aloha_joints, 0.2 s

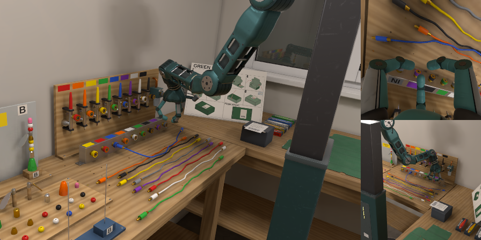R joints 21 23 73 -34 -86 -105, 472 -208 925, 1 8 -100, 12 99 8, 29, tips 0 -23 136, 20 11 137, -20 12 136. Torso joints 836. Base. Camera -167 1000 1403, 42 -85 -32, -88 -47 10
[0.373, 0.395, 1.278, -0.599, -1.509, -1.835, 0.20, 0.000, -0.023, 0.136, 0.020, 0.011, 0.137, -0.020, 0.012, 0.136, 0.836, 0.000, 0.000, 0.000]

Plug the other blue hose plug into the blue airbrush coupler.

[0.473, 0.455, 1.159, -0.616, -1.413, -1.848, 0.20, 0.000, -0.023, 0.136, 0.020, 0.012, 0.136, -0.020, 0.012, 0.137, 0.836, 0.000, 0.000, 0.000]
